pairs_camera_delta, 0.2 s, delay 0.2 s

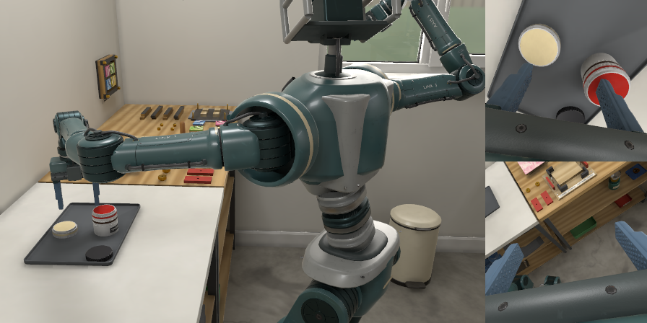R 330 -377 1429, -70 52 49, 41 -27 87, 110. L -422 105 1217, -1 94 35, 96 -9 27, 77. Base. Camera 633, 1 -93 -36

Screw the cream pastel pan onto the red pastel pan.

R: position x=+0 y=+0 z=+0 | L: position x=-26 y=+2 z=-1 rotation rx=+0.8 ry=-48.1 rz=-17.6 | base forward=+0 left=+0 turn_left=+0.0
